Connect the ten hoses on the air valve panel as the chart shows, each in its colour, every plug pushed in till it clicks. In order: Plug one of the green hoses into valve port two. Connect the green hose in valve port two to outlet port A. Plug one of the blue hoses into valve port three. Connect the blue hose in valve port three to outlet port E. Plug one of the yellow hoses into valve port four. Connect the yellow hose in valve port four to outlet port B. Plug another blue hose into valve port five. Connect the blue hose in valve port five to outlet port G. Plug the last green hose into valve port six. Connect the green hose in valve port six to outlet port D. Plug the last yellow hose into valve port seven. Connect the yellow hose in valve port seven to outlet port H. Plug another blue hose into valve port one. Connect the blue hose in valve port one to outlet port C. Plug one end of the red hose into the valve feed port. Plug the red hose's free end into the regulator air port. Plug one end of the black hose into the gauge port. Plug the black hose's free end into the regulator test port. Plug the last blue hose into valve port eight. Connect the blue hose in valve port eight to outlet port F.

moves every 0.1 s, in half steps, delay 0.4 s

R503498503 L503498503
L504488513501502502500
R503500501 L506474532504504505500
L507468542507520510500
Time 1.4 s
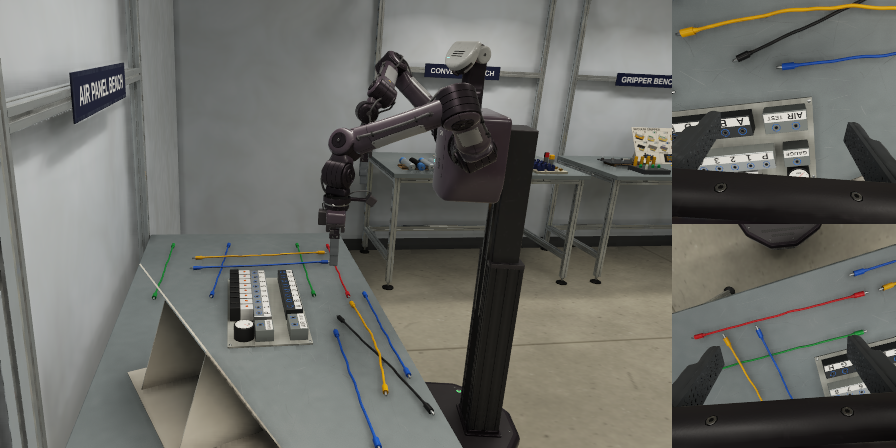C518 R527601704500600500497500400110e552512774 L505628595500600500497500400110e573527583

L509470543511540515500
L509474541515554521500
L508478537518560524500
L507482536519562528500
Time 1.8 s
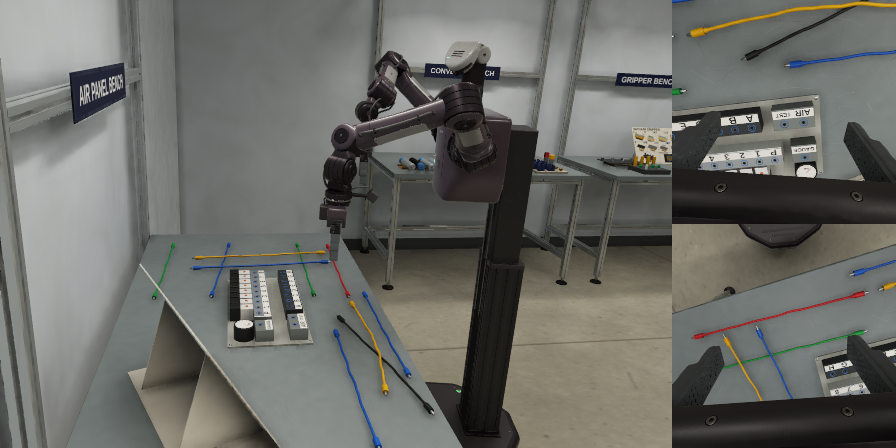C518 R527601704500600500497500400110e552512774 L505624600496600503490503401110e577527582

L506484534518560532500
L506488532516558537500e556558472
L504490532512556538500e550532484
L504490532511556541500e543504497
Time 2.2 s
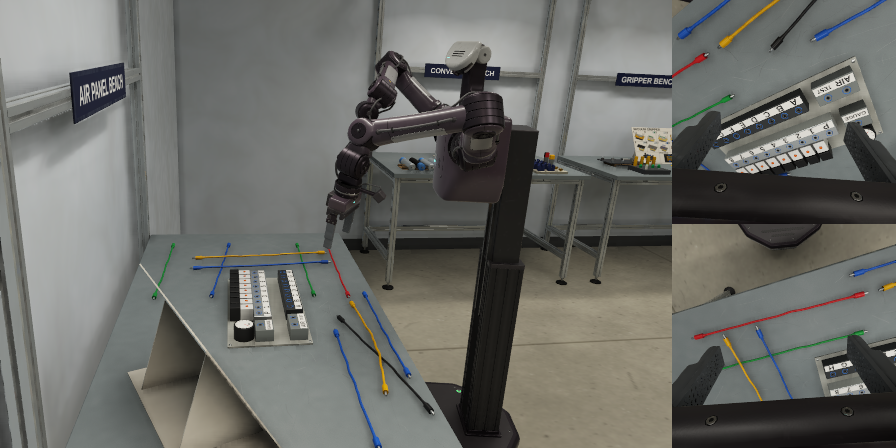C518 R527601704500600500497500400110e552512773 L506619608483596521447509416110e589534575

L505490528507554544500
L504492526506552546500
L501494525505552549500
R503498501 L500496521503550549460
